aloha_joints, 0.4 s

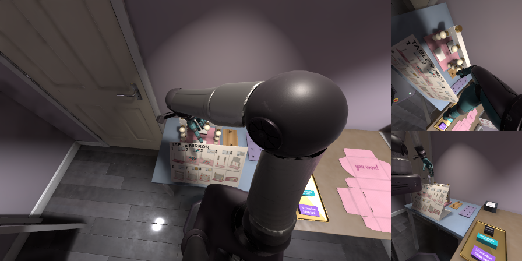R joints -53 24 5 102 -29 63 37, 325 280 382, -25 -59 -77, 81 30 -50, 96, tips 15 -12 123, 24 105 125, 6 106 125, -10 40 66, -21 39 60. Torso joints 834. Base. Camera 6 181 945, 49 19 -85, 36 -93 0
[-0.929, 0.414, 0.079, 1.789, -0.508, 1.092, 0.643, 1.00, 0.015, -0.012, 0.123, 0.024, 0.105, 0.125, 0.006, 0.106, 0.125, -0.010, 0.040, 0.066, -0.021, 0.039, 0.060, 0.834, 0.000, 0.000, 0.000]

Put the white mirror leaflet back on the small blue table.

[-0.941, 0.321, 0.100, 1.752, -0.471, 1.224, 0.601, 1.00, 0.015, -0.012, 0.123, 0.024, 0.106, 0.124, 0.006, 0.106, 0.125, -0.010, 0.041, 0.065, -0.021, 0.039, 0.060, 0.834, 0.000, 0.000, 0.000]
